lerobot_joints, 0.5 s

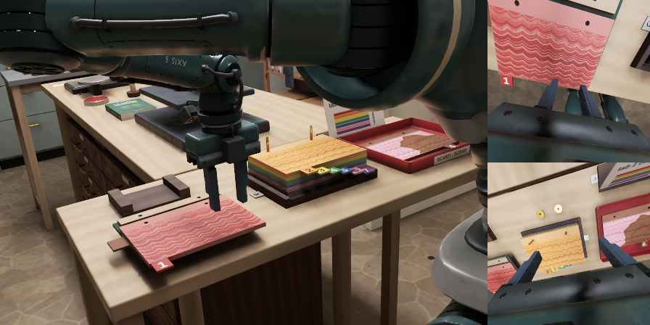R joints 104 39 -103 92 -80 85 62, 502 -186 208, 1 -1 -100, -18 -98 0, 110. L joints 97 50 -116 126 -99 71 -112, 347 186 88, 0 0 -100, -15 -99 0, 40. Torso joints 447. Base. Camera -252 615 423, 74 -58 -35, -64 -77 -8
{"right_j1.pos": 103.6, "right_j2.pos": 38.8, "right_j3.pos": -102.9, "right_j4.pos": 92.1, "right_j5.pos": -80.4, "right_j6.pos": 85.1, "right_j7.pos": 61.9, "right_grip.pos": 100, "left_j1.pos": 96.8, "left_j2.pos": 50.2, "left_j3.pos": -115.9, "left_j4.pos": 126.2, "left_j5.pos": -99.2, "left_j6.pos": 70.7, "left_j7.pos": -112.1, "left_grip.pos": 37, "t1.pos": 446.7, "forward.pos": 0.0, "left.pos": 0.0, "turn_left.pos": 0.0}

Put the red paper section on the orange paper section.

{"right_j1.pos": 103.5, "right_j2.pos": 38.8, "right_j3.pos": -103.0, "right_j4.pos": 92.1, "right_j5.pos": -80.5, "right_j6.pos": 85.0, "right_j7.pos": 61.9, "right_grip.pos": 100, "left_j1.pos": 99.0, "left_j2.pos": 73.9, "left_j3.pos": -119.8, "left_j4.pos": 127.3, "left_j5.pos": -101.4, "left_j6.pos": 71.9, "left_j7.pos": -134.0, "left_grip.pos": 37, "t1.pos": 447.5, "forward.pos": -0.1, "left.pos": 0.2, "turn_left.pos": 0.0}
